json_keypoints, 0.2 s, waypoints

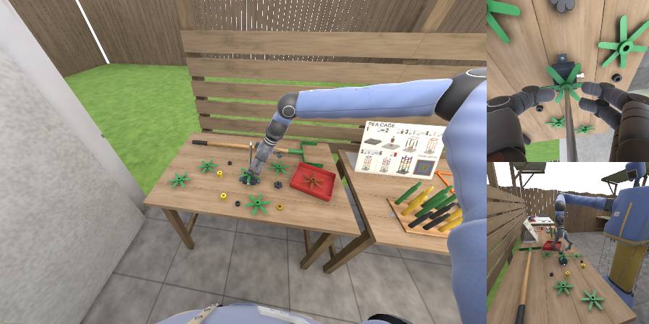R 715 -43 99, 0 33 -95, -95 30 10, 40, tips 0 -32 158, 15 31 160, -15 30 160. Base. Head 1 43. Camera 139 -3 689, 73 2 -69, 2 -100 0
{"arm": {"points": [714.6, -82.5, 212.2, 743.0, -52.4, 95.7, 686.2, -34.6, 101.8], "thumb": [0.0, -32.2, 158.4], "index": [15.2, 30.6, 159.7], "middle": [-15.2, 29.8, 159.9]}, "base": [0.0, 0.0, 0.000], "head": [0.022, 0.750]}

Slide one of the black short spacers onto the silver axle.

{"arm": {"points": [733.7, -108.4, 217.0, 756.8, -75.6, 100.4, 702.3, -63.2, 106.7], "thumb": [0.0, -31.2, 158.4], "index": [15.2, 29.6, 159.7], "middle": [-15.2, 29.8, 160.9]}, "head": [0.020, 0.751]}
